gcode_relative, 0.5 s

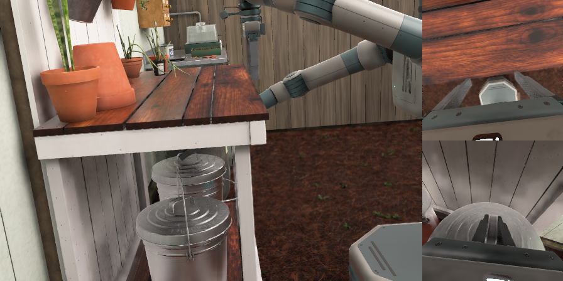R 927 -427 393, 85 18 -50, 21 -98 0, 25. L 616 -4 788, 0 0 -100, 0 -100 0, 128. Camera 714 1503 976, 4 -96 -26, -100 -2 -8

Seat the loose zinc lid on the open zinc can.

T1 G91 G1 X0.4 Y0.0 Z-12.7 A0.2 B0.0 C-0.4 S0.4
